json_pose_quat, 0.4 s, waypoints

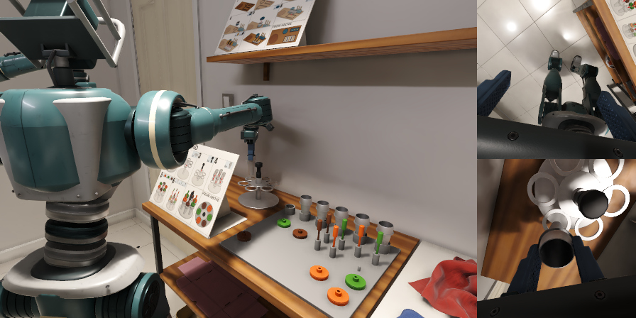R 591 -391 191, -1 0 -100, -100 10 1, 39. L 309 170 389, 0 0 -100, 0 -100 0, 110. Base. Camera -552 -432 511, 96 8 -28, 8 -100 -1
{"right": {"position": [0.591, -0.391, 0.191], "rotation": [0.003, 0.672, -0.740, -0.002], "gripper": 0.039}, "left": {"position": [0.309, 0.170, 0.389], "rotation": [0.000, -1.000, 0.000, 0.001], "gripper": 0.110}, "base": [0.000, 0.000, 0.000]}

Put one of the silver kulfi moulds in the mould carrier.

{"right": {"position": [0.590, -0.391, 0.148], "rotation": [0.004, 0.671, -0.741, -0.002], "gripper": 0.029}}
